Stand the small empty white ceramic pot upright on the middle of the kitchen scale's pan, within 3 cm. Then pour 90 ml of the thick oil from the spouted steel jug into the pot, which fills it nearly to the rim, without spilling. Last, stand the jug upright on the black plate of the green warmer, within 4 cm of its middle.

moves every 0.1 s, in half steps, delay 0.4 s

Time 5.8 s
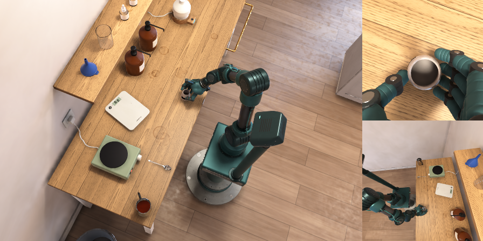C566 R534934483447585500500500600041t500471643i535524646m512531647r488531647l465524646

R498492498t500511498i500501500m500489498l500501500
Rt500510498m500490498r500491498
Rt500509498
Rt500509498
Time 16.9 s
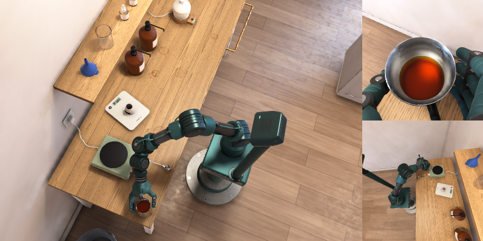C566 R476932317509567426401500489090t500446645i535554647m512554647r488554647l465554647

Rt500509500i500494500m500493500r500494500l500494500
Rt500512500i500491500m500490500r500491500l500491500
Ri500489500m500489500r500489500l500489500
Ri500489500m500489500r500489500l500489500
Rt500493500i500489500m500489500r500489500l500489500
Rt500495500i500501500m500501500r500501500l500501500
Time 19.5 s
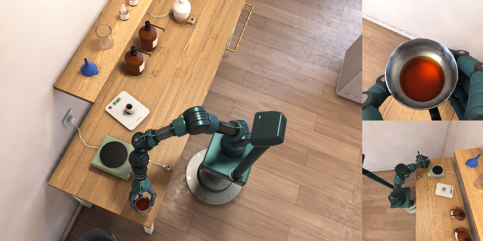C566 R476918316508567427401500489066t500456644i535531646m512539647r488541647l465536647

R499470536502512502500
R496460550504518502500
R497452562506522502500
R494444575506524502500
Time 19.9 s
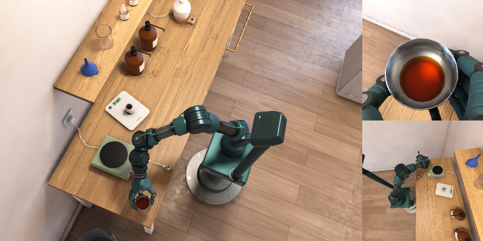C566 R476916318507567426400500490066t500456644i535531646m512539647r488541647l465536647

R495440585508528501500
R493444589508530501500
R495446589508530501500
R493450591508530501500
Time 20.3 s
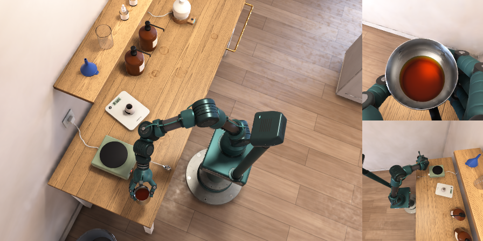C566 R475908329497570428400499504066t500456644i535531646m512539647r488541647l465536647

R493452593508532501500
R491458593508532501500
R493464595510532501500
R493468597510534501500
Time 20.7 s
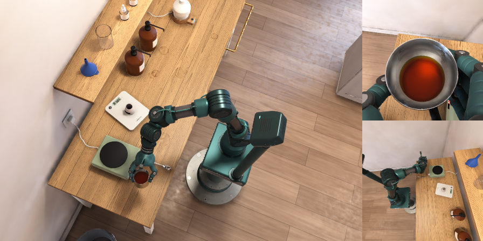C566 R473896348481573434403498525066t500456644i535531646m512539647r488541647l465536647

R491472597508534501500
R491478597508534501500
R491484597510534501500
R492490599510534503500
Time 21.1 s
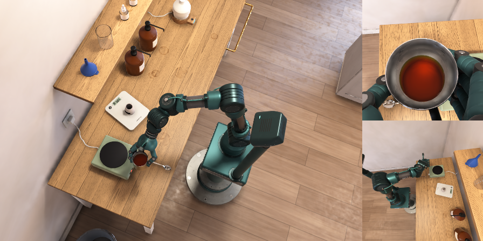C566 R472888368467577445412495546066t500456644i535531646m512539647r488541647l465536647

R490496601510534503500
R490502601510534501500
R492506599510536501500
R492514599510536501500
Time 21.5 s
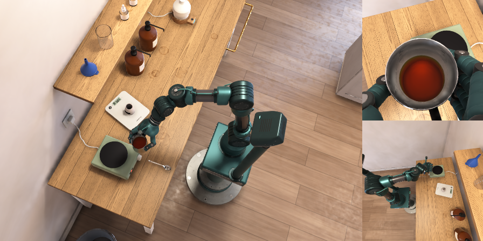C566 R470885389454579459426491566066t500456644i535531646m512539647r488541647l465536647

R491518597510534501500
R490526597510534501500
R489530593510534503500
R489534591510532503500
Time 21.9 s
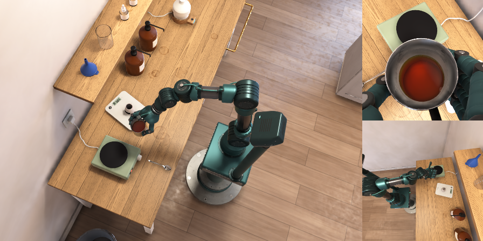C566 R468885410445580477444485582066t500456644i535531646m512539647r488541647l465536647

R491540593508532501500
R491544591508532501500
R491548587508532501500
R491550585508530501500
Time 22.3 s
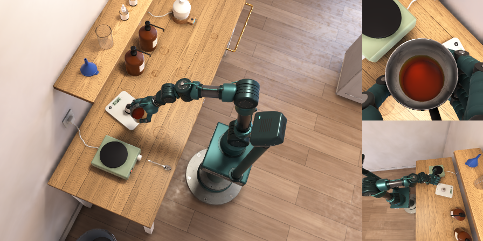C566 R467891430441580496466479592066t500456644i535530646m512539647r488541647l465536647

R490554583510530501500
R490552573510526499500
R489548563512522497500
R490542547516518495500
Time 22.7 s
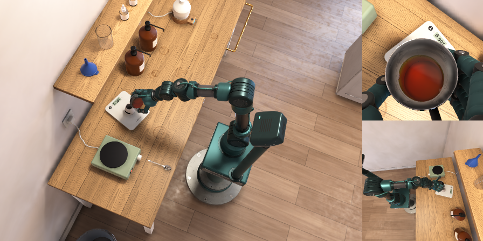C566 R465901450441580514487474596066t500456644i535530646m512539647r488541647l465536647

R490538531517514493500
R489530515519510488500
R488522503523506484500
R487516491525502482500
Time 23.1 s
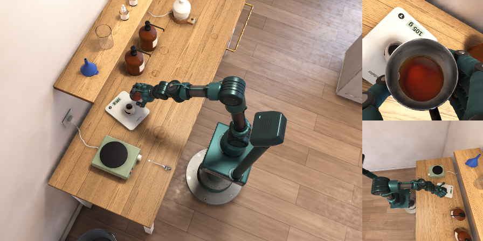C566 R463911465446579530504467594066t500456644i535530646m512539647r488541647l465536647

R487512485525500482500
R489510485525500482500
R491510485523500484500t500535491i500491498m500482497r500481497l500486497
R493508489519500486500
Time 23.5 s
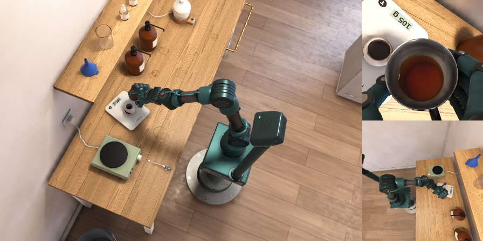C566 R462917468455578544506453588066t500456644i535530646m512539647r488540647l465536647

R493504492513500489500
R496502494509500491500
R500500496506502496500
R500500496504500498500
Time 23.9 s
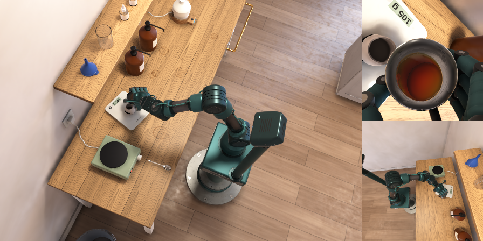C566 R460920466465575556499439580066t500456644i535530646m512539647r488540647l465536647

hold
hold
hold
hold
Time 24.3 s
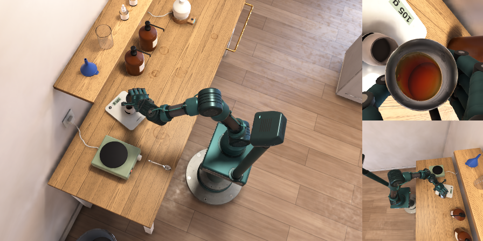C566 R459920465469573561496435576066t500456644i535530646m512539647r488540647l465535646

hold
hold
hold
hold
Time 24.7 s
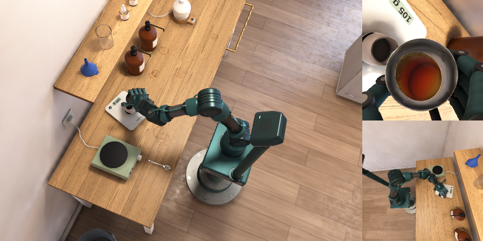C566 R459920465468573561496435575066t500456644i535530646m512539647r488540647l465535646

hold
hold
R498498504504500498500
R499498508506502494500
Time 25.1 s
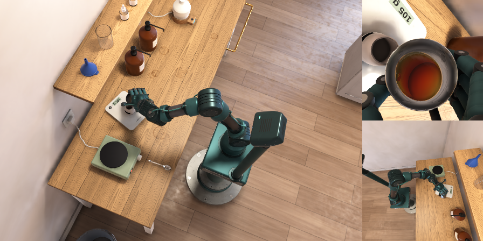C566 R459920465468573561496435576066t500456644i535530646m512539647r488540647l465535646

R498500506508502493500
R500498502510500493500
R498498498510500493500
R498498496508500493500
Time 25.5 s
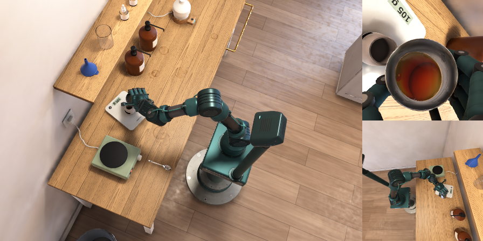C566 R459920465469572562495434575066t500456644i535530646m512539647r488540647l465535646

R500498496508500493500
R500498498508500493500
R500498498510500495500
R500496498508500495500
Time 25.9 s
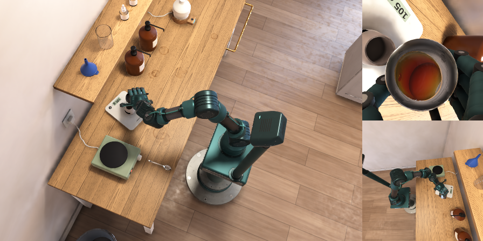C566 R458920466473570566492430571066t500456644i535530646m512539647r488540647l465535646

R500496498506500496500
hold
hold
hold
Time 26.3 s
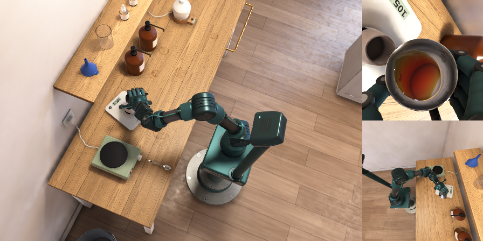C566 R458920465476567570489426567066t500456644i535530646m512539647r488540647l465535646

hold
hold
hold
hold
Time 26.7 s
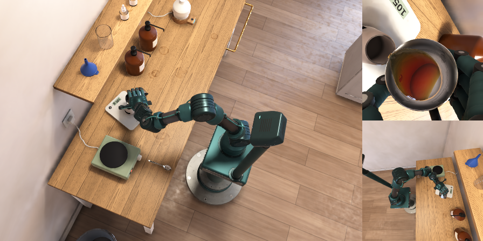C566 R458920465477566571488425566066t500456644i535530646m512539647r488540647l465535646

hold
hold
hold
hold
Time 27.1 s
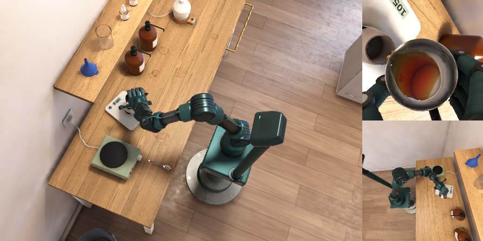C566 R458920465477566571488426566066t500456644i535530646m512539647r488540647l465535646

hold
R500498500
hold
R500498500502500498500
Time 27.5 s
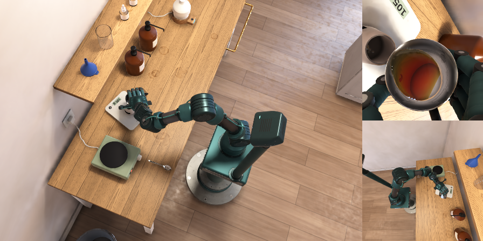C566 R458920465477566571488426566066t500456644i535530646m512539647r488540647l465535646

hold
R500498498
R500496498502500500500
hold
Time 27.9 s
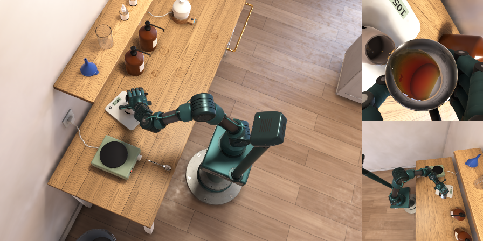C566 R458920466477566571488425566066t500456644i535530646m512539647r488540647l465535646

R500498500502500498500
hold
hold
hold
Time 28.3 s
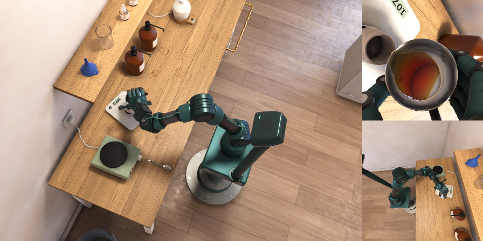C566 R458919465477566572488425565066t500456644i535530646m512539647r488540647l465535646

R500498500502500500500
hold
hold
hold
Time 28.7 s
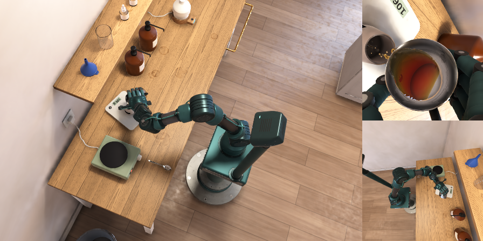C566 R458919465478566572487425564066t500456644i535530646m512539647r488540647l465535646

R500498498502500498500
hold
hold
R500496500
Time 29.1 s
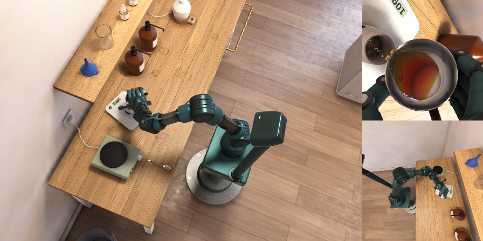C566 R458919465478565573487424564066t500456644i535530646m512539647r488540647l465535646

hold
hold
hold
R500498500502500500500
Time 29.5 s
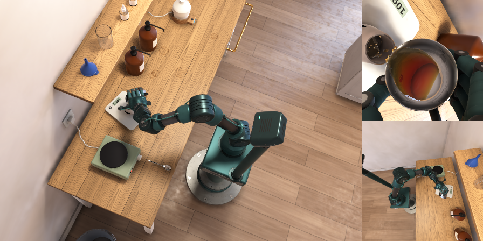C566 R458919465479565573486424563066t500456644i535530646m512539647r488540647l465535646

hold
hold
R500498500502500498500
hold
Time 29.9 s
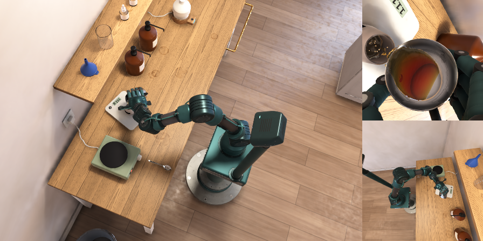C566 R458919465479565573486424563066t500456644i535530646m512539647r488540647l465535646

R500498498
hold
hold
R500498500
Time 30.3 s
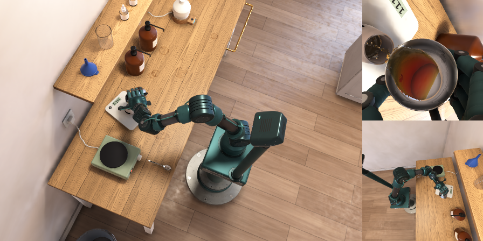C566 R458919465479564574486423562066t500456644i535530646m512539647r488540647l465535646

hold
hold
R500498500502500498500
hold
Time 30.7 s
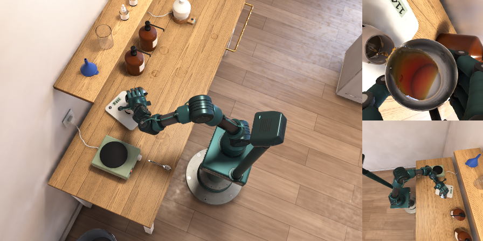C566 R458919465479564574486423562066t500456644i535530646m512539647r488540647l465535646

hold
R500498498502500500500
hold
hold
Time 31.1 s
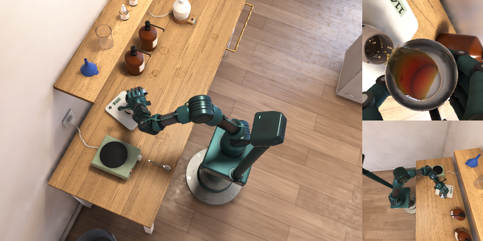C566 R458919465480564574485423562066t500456644i535530646m512539647r488540647l465535646

R500498500502500498500
hold
hold
hold
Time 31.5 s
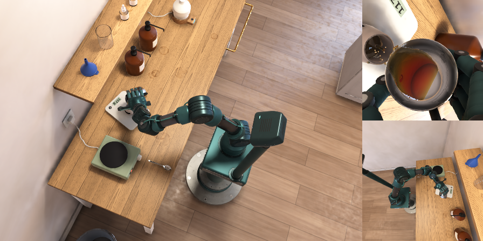C566 R458919465480563575485422561066t500456644i535530646m512539647r488540647l465535646

hold
hold
hold
hold
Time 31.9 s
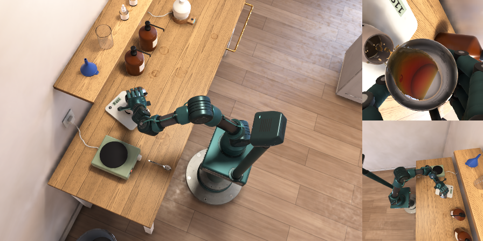C566 R458919465480563575484422561066t500456644i535530646m512539647r488540647l465535646

R500498500502500498500
hold
hold
hold
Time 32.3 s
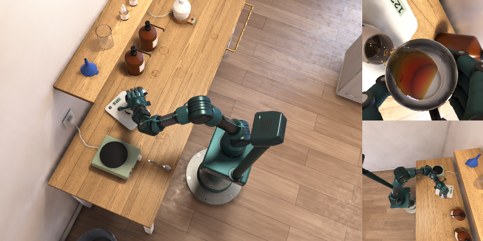C566 R458919465480563575484422561066t500456644i535530646m512539647r488540647l465535646

R500498498
hold
hold
hold
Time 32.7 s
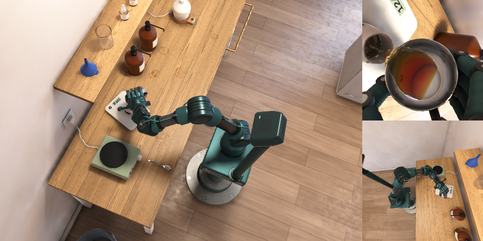C566 R458918465481563576484422560066t500456644i535530646m512539647r488540647l465535646

R500498500502500500500
hold
hold
R500498500502500498500
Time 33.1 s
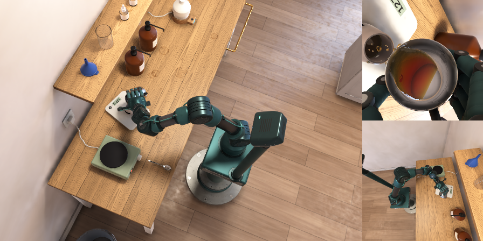C566 R458918465481563576484422560066t500456644i535530646m512539647r488540647l465535646

hold
hold
hold
R500498500502500500500
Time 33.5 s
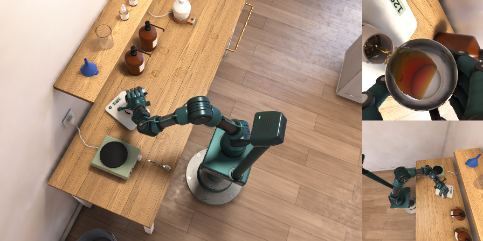C566 R458918465481562576484421560066t500456644i535530646m512539647r488540647l465535646

hold
R500498498
hold
hold
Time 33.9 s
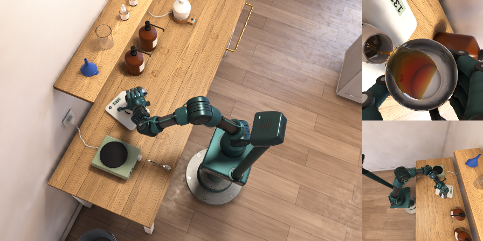C566 R458918465481562576483421559066t500456644i535530646m512539647r488540647l465535646

hold
hold
R500498500502500498500
hold
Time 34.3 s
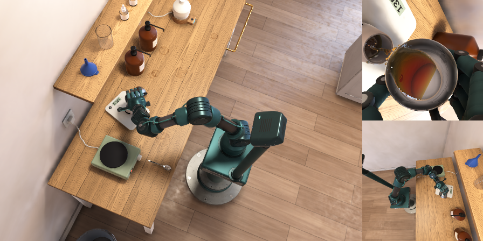C566 R458918465481561577483421559066t500456644i535530646m512539647r488540647l465535646

hold
hold
R500498500502500498500
hold
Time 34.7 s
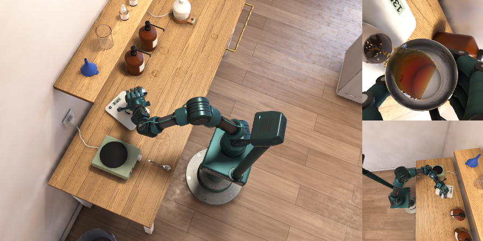C566 R458918465482561577482421558066t500456644i535530646m512539647r488540647l465535646

hold
hold
hold
R500498498502500500500
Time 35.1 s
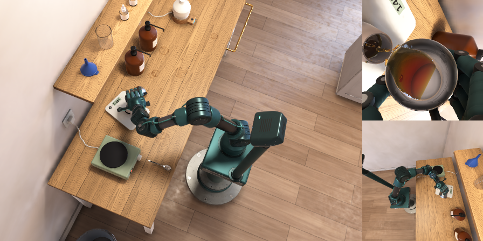C566 R458918465482560578482420558066t500456644i535530646m512539647r488540647l465535646

hold
hold
R500498500502500498500
hold
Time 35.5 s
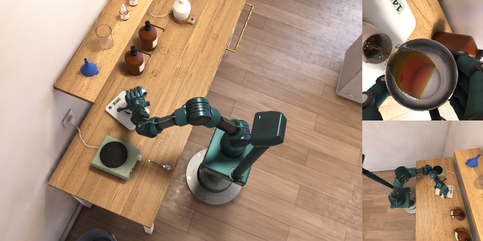C566 R458918465482560578482420558066t500456644i535530646m512539647r488540647l465535646

hold
hold
hold
hold
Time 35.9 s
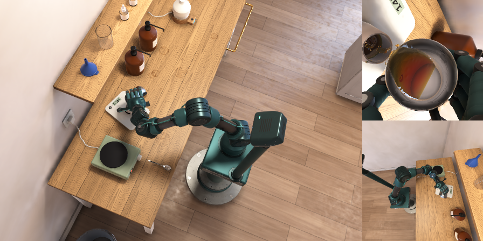C566 R458918465483560578481420557066t500456644i535530646m512539647r488540647l465535646

hold
R500498500502500498500
hold
R500498498
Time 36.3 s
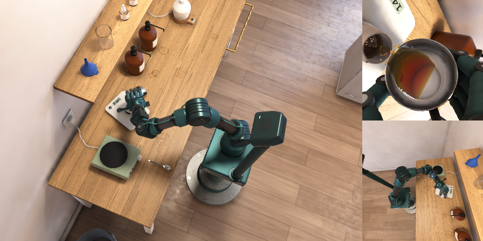C566 R458918465483560578481420557066t500456644i535530646m512539647r488540647l465535646

R500498498502500500500
hold
hold
R500498500
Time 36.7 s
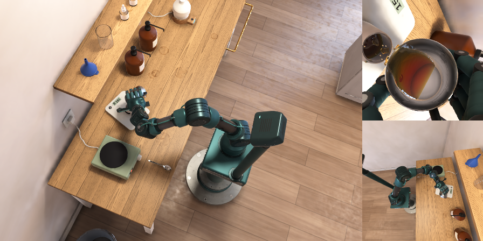C566 R458918465483559579480420556066t500456644i535530646m512539647r488540647l465535646

hold
hold
hold
R500498500502500498500
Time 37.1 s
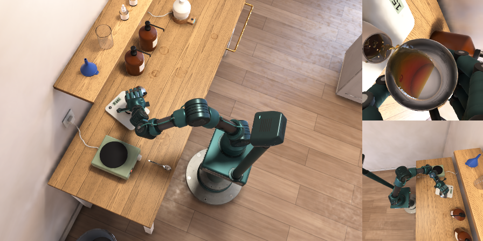C566 R458918465483559579480419556066t500456644i535530646m512539647r488540647l465535646

hold
R500498498
hold
R500498498502500498500
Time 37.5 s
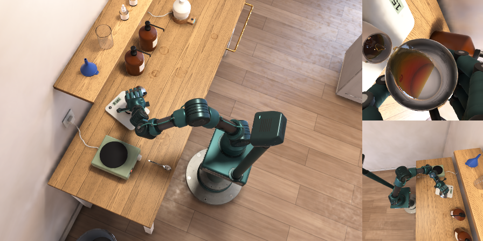C566 R458917465483558579480419555066t500456644i535530646m512539647r488540647l465535646

hold
R498498500
hold
hold
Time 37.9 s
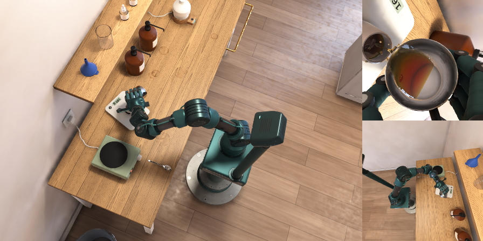C566 R458917465484558580480419555066t500456644i535530646m512539647r488540647l465535646

hold
R502500498502500500500
hold
R500498500
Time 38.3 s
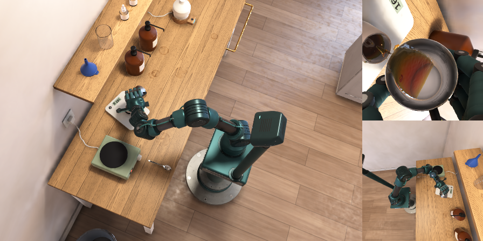C566 R457917465484558580479419554066t500456644i535530646m512539647r488540647l465535646

hold
R500498500502500498500
R500498498
hold
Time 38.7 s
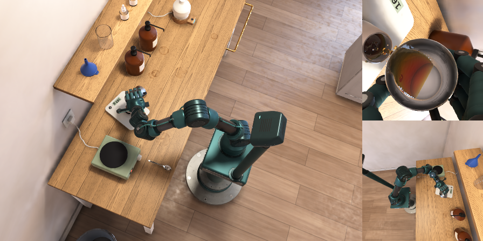C566 R458917465484557580479418554066t500456644i535530646m512539647r488540647l465535646

hold
hold
hold
hold
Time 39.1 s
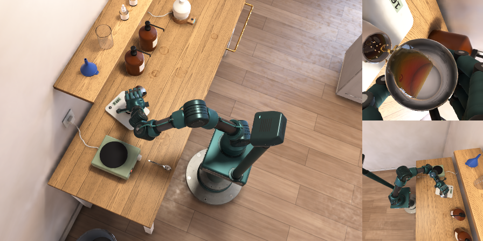C566 R457917465485557581478418553066t500456644i535530646m512539647r488540647l465535646

hold
hold
hold
hold
